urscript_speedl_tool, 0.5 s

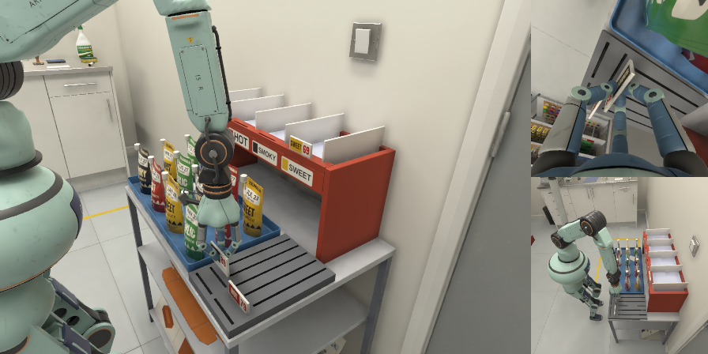R -91 485 600, 0 100 -5, 82 2 57, 1, tips 0 -11 146, 5 5 146, -6 5 144. Base. Camera 571, 1 44 90, 100 -2 0

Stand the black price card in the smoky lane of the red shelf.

speedl(in_tool([0.028, 0.094, -0.194, -0.01, -0.03, 0.00]), a=5)
rq_move(233)
set_thumb([0.000, 0.000, 0.000])
set_index([0.000, 0.000, 0.000])
set_middle([0.000, 0.000, 0.000])
set_base([0.000, 0.000, 0.000])
